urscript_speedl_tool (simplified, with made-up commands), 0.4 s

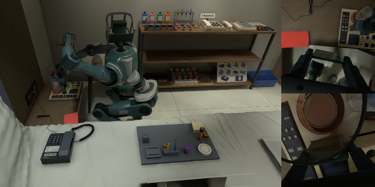R -646 1089 1554, -1 100 1, -11 -1 99, 75. L -512 739 1374, -25 97 -1, 1 1 100, 59. Base. Camera 1547, 2 59 81, 100 -4 0

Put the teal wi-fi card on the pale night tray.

right: speedl(in_tool([-0.001, -0.002, -0.039, 0.00, 0.00, 0.00]), a=5)
right: rq_move(82)
left: speedl(in_tool([0.000, 0.000, 0.000, 0.00, 0.00, 0.00]), a=5)
left: rq_move(123)
set_base([0.000, 0.000, 0.000])
